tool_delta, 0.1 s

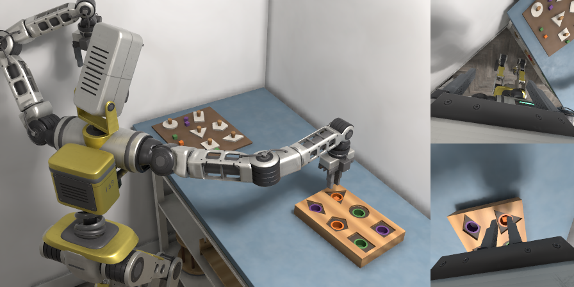R 370 1126 1362, 0 100 0, 81 0 58, 21. L -421 837 1648, 0 100 0, 92 0 -39, 110. Base. Camera 1214, -1 58 82, 100 1 0

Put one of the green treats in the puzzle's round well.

R544485487501498500500 B500500500
